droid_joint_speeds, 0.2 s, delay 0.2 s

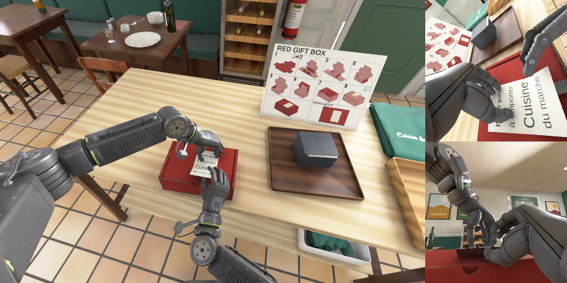R joints -2 7 -56 93 74 66 -42, 434 14 891, 94 23 -26, 35 -54 76, 26, tips 12 20 103, 18 59 106, 3 58 105, -11 59 102, -23 61 91. L joints 61 30 -77 89 77 -52 -22, 512 9 877, 1 0 -100, -27 96 0, 36, tips 16 -13 105, 18 -63 105, 3 -62 105, -11 -64 102, -23 -66 92. Torso joints 752. Base. Head 0 50. Camera 128 -1 1418, 64 0 -77, 0 -100 0

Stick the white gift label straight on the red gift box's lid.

[0.00, 0.00, 0.00, 0.02, 0.01, -0.01, -0.01, 0.52, 0.002, -0.005, 0.002, 0.000, 0.000, 0.000, 0.000, 0.000, 0.000, 0.000, 0.000, 0.000, 0.000, 0.000, 0.000, 0.00, 0.01, 0.00, 0.01, 0.00, 0.00, 0.01, 0.50, -0.006, -0.004, -0.003, 0.000, 0.000, 0.000, 0.000, -0.005, -0.001, 0.000, 0.000, 0.000, 0.000, 0.000, 0.000, 0.000, 0.000, 0.000, 0.00, 0.00, 0.00]
